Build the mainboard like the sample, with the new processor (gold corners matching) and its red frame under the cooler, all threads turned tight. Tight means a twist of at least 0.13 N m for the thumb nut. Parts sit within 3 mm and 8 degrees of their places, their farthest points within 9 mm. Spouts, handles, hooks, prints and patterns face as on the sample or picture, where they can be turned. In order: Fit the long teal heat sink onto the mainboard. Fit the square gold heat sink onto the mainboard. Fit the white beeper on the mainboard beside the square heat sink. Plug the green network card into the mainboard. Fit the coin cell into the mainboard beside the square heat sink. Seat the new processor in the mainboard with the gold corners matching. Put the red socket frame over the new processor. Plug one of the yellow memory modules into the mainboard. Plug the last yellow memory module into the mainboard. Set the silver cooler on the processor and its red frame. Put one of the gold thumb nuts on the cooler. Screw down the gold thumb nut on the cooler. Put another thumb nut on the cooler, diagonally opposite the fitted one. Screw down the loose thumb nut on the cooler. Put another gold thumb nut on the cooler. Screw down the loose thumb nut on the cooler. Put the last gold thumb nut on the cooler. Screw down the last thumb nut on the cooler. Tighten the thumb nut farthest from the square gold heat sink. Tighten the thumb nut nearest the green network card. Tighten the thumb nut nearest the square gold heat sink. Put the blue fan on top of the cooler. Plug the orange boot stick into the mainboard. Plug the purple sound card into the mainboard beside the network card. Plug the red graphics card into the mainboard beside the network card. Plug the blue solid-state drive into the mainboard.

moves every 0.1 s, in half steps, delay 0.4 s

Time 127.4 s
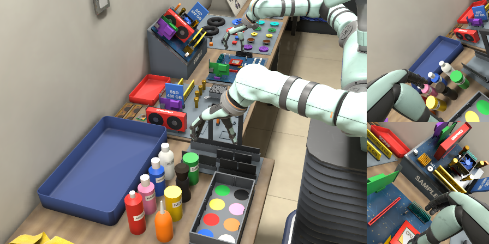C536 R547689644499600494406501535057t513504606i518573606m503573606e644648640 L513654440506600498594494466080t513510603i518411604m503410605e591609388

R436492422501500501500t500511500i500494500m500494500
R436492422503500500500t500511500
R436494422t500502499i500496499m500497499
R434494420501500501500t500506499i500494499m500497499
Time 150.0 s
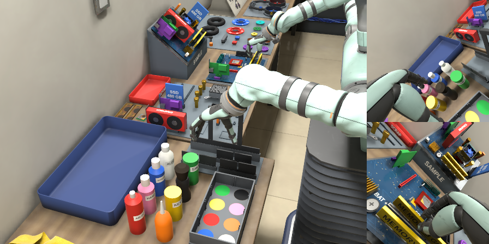C536 R569702642496600501407496537001t513532605i519545606m504545605e661631636 L512654440506600498594494466080t513510603i518411604m503410605e590610388

hold
hold
R503498500496500499500
R501500499491500495500
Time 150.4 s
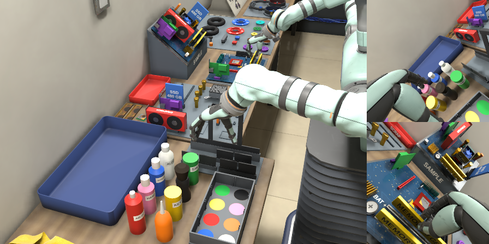C536 R569699642496600501407496537001t513532605i519545606m504546605e660627635 L512654440506600498594494466080t513510603i518411604m503410605e591610388

R501502499
R503502497
R503502497
R503502500
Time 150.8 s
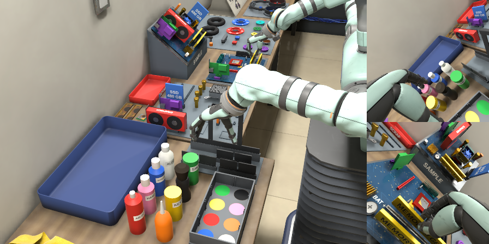C536 R569699642496600499407497537001t513532605i519545606m504546605e660627635 L512654440506600498594494466080t513510603i518411604m503410605e591610388

R504502501
R504500504
hold
hold
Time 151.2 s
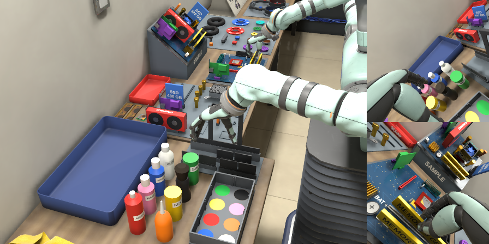C536 R569700642498600497407500537001t513532605i519545606m504546605e661631636 L512654440506600498594494466080t513510603i518411604m503410605e591610388

R503498500
R503500500501500499500
R503502497504500498500
R503502497504500498500
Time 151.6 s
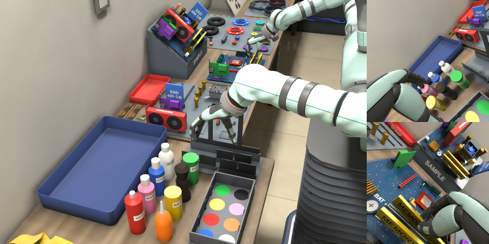C536 R569701642498600497407500537001t513532604i519545606m504546605e661631636 L512654440506600498594494466080t513510603i518411604m503410605e591610388

hold
hold
R503504500t503521491i497485493m500493497
R503508500t505532482i497477487m500489494
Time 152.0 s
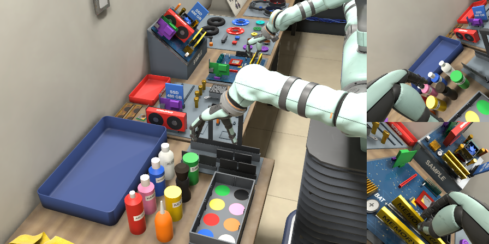C536 R569701642499600498407500537001t513532604i519545606m504546605e661632636 L512654440506600498594494466080t513510603i518411604m503410605e591610388

R503510500t506538476i496473484m500487493
R503512500i495473483
R504516501m500487493
R506518502
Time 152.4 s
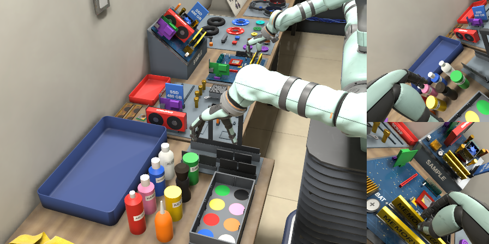C536 R569702642499600499407500537001t513532604i520545606m504546605e661633636 L512654440506600498594494466080t513510603i518411604m503410605e590610388

hold
Ri497474484m501486492
hold
hold
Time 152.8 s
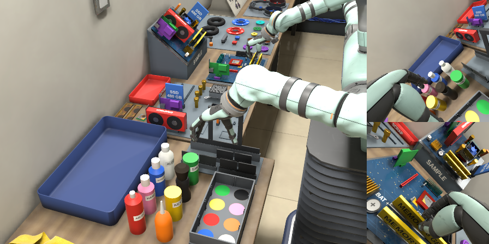C536 R568702642499600499407499537000t512533604i518545605m504546605e661635637 L513654440506600498594494466080t513510603i518411604m503410605e590610388

R506518502t507539473i497472482m503485492
R506520502t508540472
R507524501i497471482
R507526501
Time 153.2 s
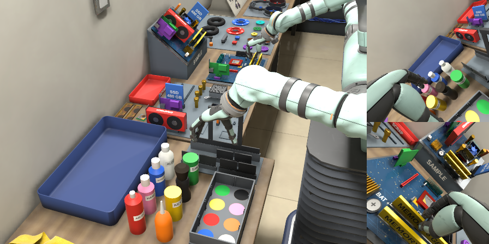C536 R568702642499600499407499537000t512533604i518545605m502545605e661636637 L512655440506600498594494466080t513510603i518411604m503410605e590610388

R507530501
R506530502
R507530504
R507530504
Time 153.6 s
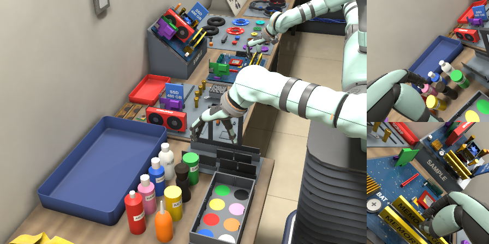C536 R568703641499600500407499537000t512534604i518545605m502546605e661637637 L513655440506600498594494466080t513510603i518411604m503410605e590610388

hold
hold
R506512502
R506496500t506532481i498477487m502488494
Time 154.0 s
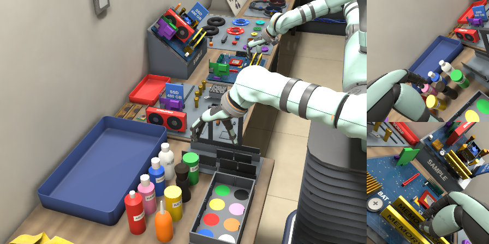C536 R568704641498600500407498537000t512534604i518545606m503546605e661638637 L513655439506600498594494466080t513510603i518411604m503410605e590610388

R503494500t501512496i499491497m501495498
R504494498t499500500i500501500m499500500
R505492497t499499500m496501500
R505490497t499499499i500502499m499502499
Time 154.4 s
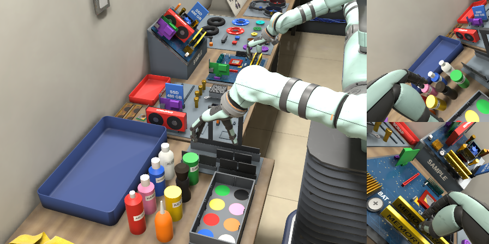C536 R569703641499600500407499537000t512534604i518545606m503546605e661637637 L512655440506600498594494466080t513510603i518411604m503410605e590610388

R503476500t500499499i500502499m499502499
R500458497
R495442488t500493500i500508500m500507500
R487436472t501488500i500512500m500512500
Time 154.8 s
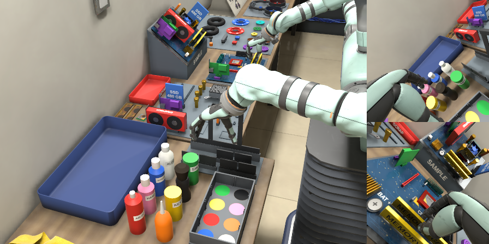C536 R569702641500600499407500537004t512531605i518547606m503548606e661634636 L512654440505600498594494466080t513510603i518411604m503410605e591610388

R470454449t501483500i500516500m501516500
R453476429t501482500i500518500m501518500
R444490421500498500500t500481500i500518500m501518500
R439494414t500484500i500516500m500515500
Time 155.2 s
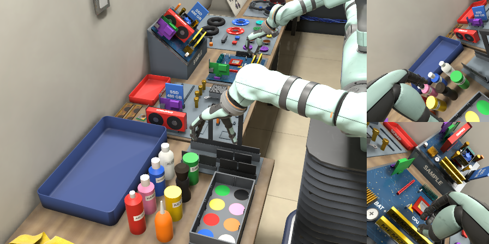C536 R567693639499600499407500537012t512527604i518552605m502552605e660626635 L512654440506600498594494466080t513510603i518411604m503410605e591610388

R439494412
R439492412501498501500m500505500
R441492413
R442494414500498500500
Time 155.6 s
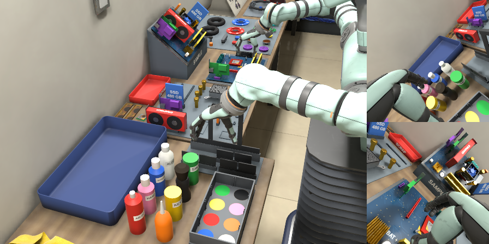C536 R557688624500600499407500536054t512506604i518573606m503573605e652644639 L512654441506600498594494466080t513510603i518411604m503410605e590610388

R442496414500498500500
R444496416
R445498420
R450506427
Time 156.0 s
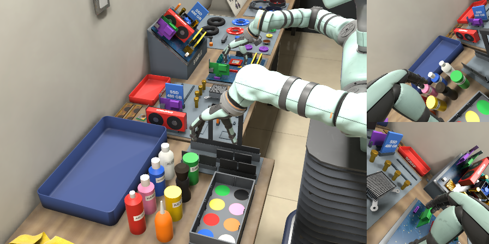C536 R543687605500600500407500536068t512499604i518580605m503580605e630656638 L512654440506600498594494466080t513510603i518411604m503410605e591610388

R465524445499498501500
R481540467
R493538486
R500528497e502528491
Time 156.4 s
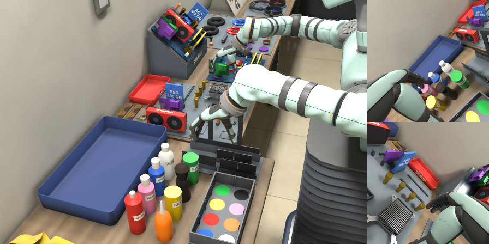C536 R530688587500600500406500535069t512499604i518580605m503580605e608660629 L512654440506600498594494466080t513510603i518411604m503410605e591610388

R503514500
hold
hold
hold
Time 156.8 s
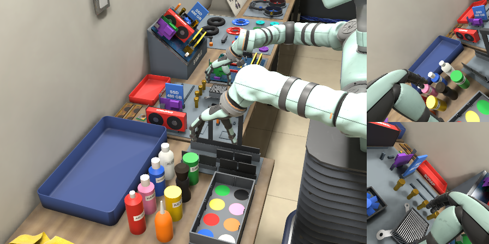C536 R526695580500600500406500534069t512499604i518580605m503580605e601665624 L512654440506600498594494466080t513510603i518411604m503410605e591610388

hold
hold
R502498504
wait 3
R501510501
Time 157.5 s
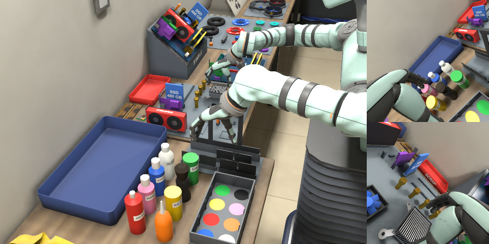C536 R526697580500600500406500534069t512499604i518580605m503580605e601668623 L512654440506600498594494466080t513510603i518411604m503410605e591609388

R501524501
R503526500503500500500
R501520499t500505500i500498500m500497500
R501512499t500507500i500495500m500495500
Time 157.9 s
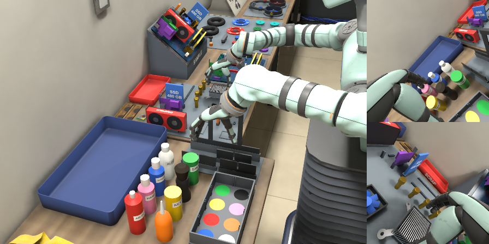C536 R526697580500600500406500534069t512499604i518580605m503580605e601668623 L512654440506600498594494466080t513510603i518411604m503410605e591609388

R501504501t500507500m500495500
R503500503t500507500i500495500m500495500
Rt500501500i500495500m500495500
R503500500i499500500m500499500
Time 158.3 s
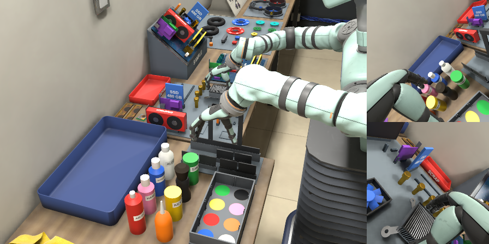C536 R525703580500600501406500534066t512501604i518579605m503579605e602671622 L512654440506600498594494466080t513510603i518411604m503410605e591609388

Rt500510500i500496500m500498500
R503500500t501520499i500491500m500496500
Rt502525497i500486499m500493499
hold
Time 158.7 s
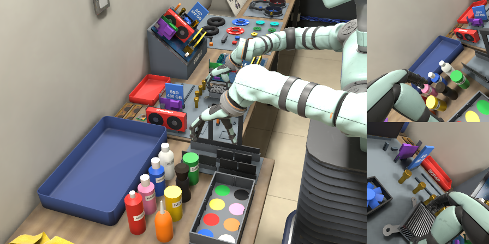C536 R525703581500600501406500534057t513505604i518574605m503574605e602671622 L512654440506600498594494466080t513510603i518411604m503410605e591609388

R501494501t501523496i499484499m500491499
R501478501
R501458501
R506432508
R510414519
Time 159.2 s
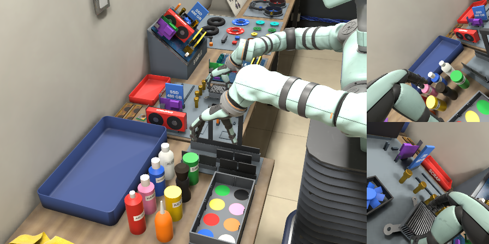C536 R526704580500600501406500534053t513509604i518574605m503574605e602672622 L512654440506600498594494466080t513510603i518411604m503410605e591609388

R520426547
R530448572
R535472587
R537492597
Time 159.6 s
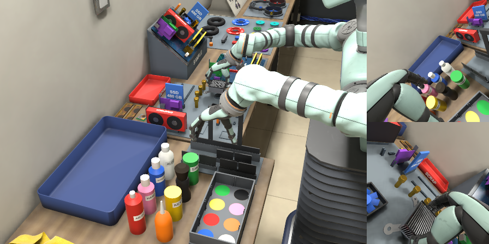C536 R526696581500600501406500534053t513509604i517574605m503574605e601667624 L512655440506600498594494466080t513510603i518411604m503410605e591609388

R539500601
R540500600500500500500e578496526
R539500598
R539500598
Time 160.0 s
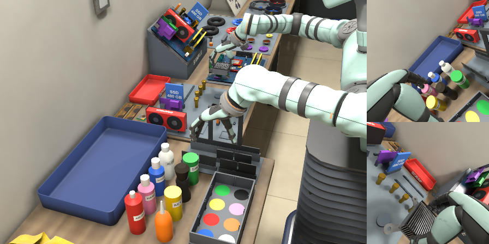C536 R531684595500600501406500534053t513509604i517574605m503574605e611659631 L512654440506600498594494466080t513510603i518411604m503410605e591609388

R539498598
R537500597
R537506591
R533516583
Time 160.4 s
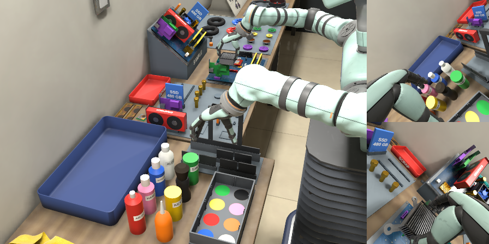C536 R539685617500600500406500534053t513509604i517574605m503574605e629657638 L512654440506600498594494466080t513510603i518411604m503410605e591610388

R523532558
R515544532
R508540512
R501526501
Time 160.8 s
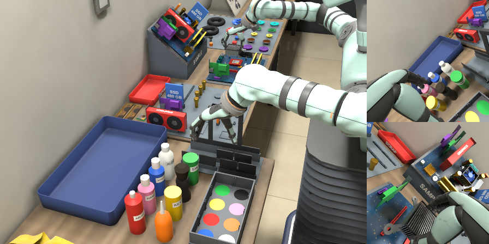C536 R547686639500600500406500534053t513509604i517574605m503574605e642653639 L512654440506600498594494466080t513510603i518411604m503410605e591610388

R500512497
hold
hold
hold
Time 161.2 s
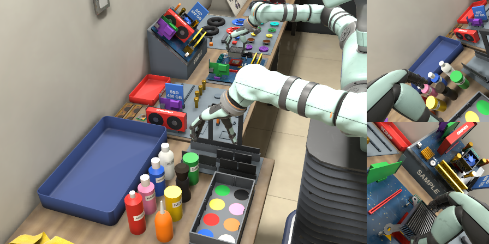C536 R550695648500600500406500534053t513509604i517574605m503574605e647655639 L512654441506600498594494466080t513510603i518411604m503410605e591610388

hold
hold
R503494497
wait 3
R503498497503498500500
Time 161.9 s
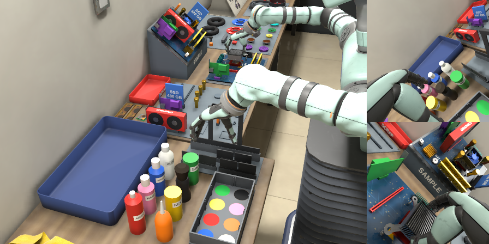C536 R550697647500600500406500534053t513509604i517574605m503574605e646656639 L512654440506600498594494466080t513510603i518411604m503410605e591610388

R504500496
R503502497
R501502499
R501502499
R503504500
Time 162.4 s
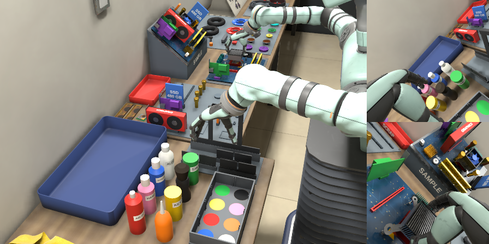C536 R550697647500600502406500533053t513509604i517574605m503574605e647656639 L512654440506600498594494466080t513510603i518411604m503410605e591610388

R503506500
R501508499
R501508499e497518497
R501504499
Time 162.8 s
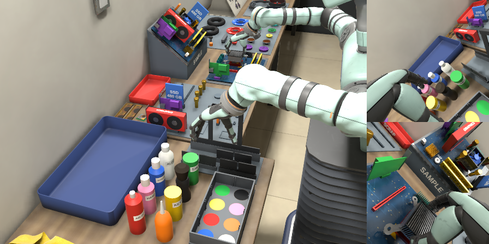C536 R550699647500600502406500533053t513509604i517574605m503574605e647657639 L512654440506600498594494466080t513510603i518411604m503410605e591610388

hold
R504498498
hold
hold
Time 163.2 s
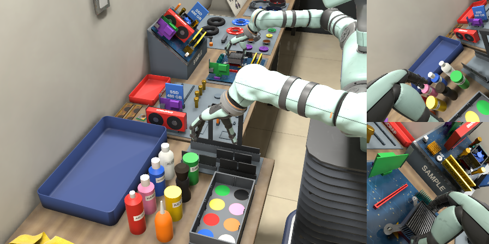C536 R550701647500600501406500533053t513509604i517574605m503574605e647659639 L512654440506600498594494466080t513510603i518411604m503410605e591610388

Rt500517498i500488500m501493500
Rt500506500i500496500m500498500
Rt500499500i500501500m500501500
Rt500499500i500501500
Rt500498500i500502500m500502500
Rt500498500i500502500m500502500
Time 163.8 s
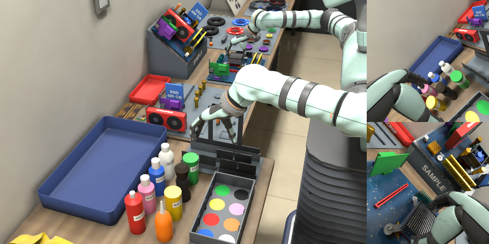C536 R551701647500600502406500533053t512509604i517574605m503574605e647659639 L512654440506600498594494466080t513510603i518411604m503410605e591610388

Rt500493500i500505500m500506500
Rt500492500i500505500
Rt500495500i500502500m500502500
Ri500499500m500498500
hold
R501494499
R501490499
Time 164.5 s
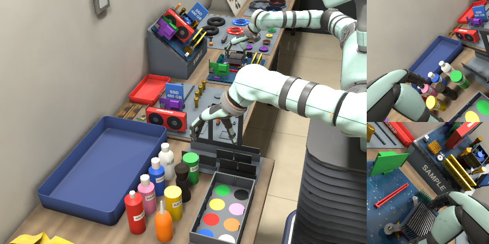C536 R551702647500600502406500533066t512501605i517580605m503581605e647659639 L512654440506600498594494466080t513510603i518411604m503410605e591610388

R501482499
R503476500
R503476500
R501480499
hold
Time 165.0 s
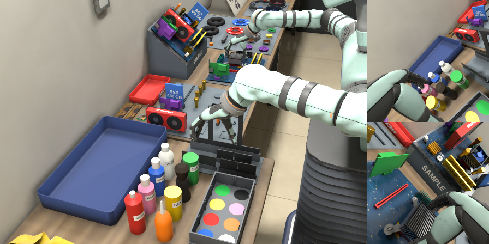C536 R551701647500600502406500533067t512500604i517579605m503579605e647659639 L512654440506600498594494466080t513510603i518411604m503410605e591610388

hold
hold
hold
hold
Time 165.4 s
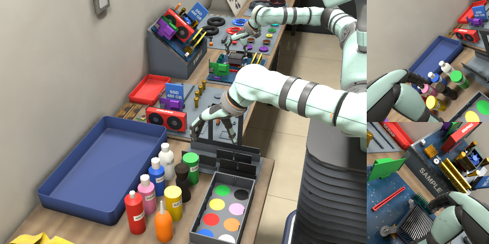C536 R551697647500600502406500533067t512500604i517579605m503579605e647657639 L512654440506600498594494466080t513510603i518411604m503410605e591610388

Rt500499500i501501500m500501500
Rt500496500i501505500m501504500
Rt500492499i502508499m501507500
Rt500491499i502508499m502509500
Rm502507500
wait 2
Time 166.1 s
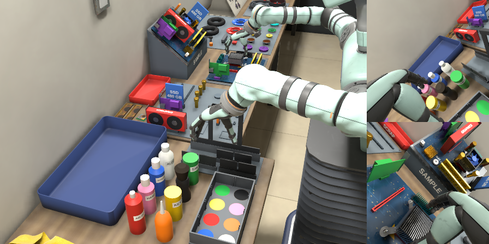C536 R551697647500600502406500533072t512497604i518582605m504581605e647657639 L512654440506600498594494466080t513510603i518411604m503410605e591610388

Rm500501500
hold
Rt500504501i500497501m500499500
R501482499t500511501i500491501m500494500
R501464499t500515501i500486501m500488500
R494448489500498500500t500513500i500488500m500489500
R481436473500494500500t500511500i500490500m500489500
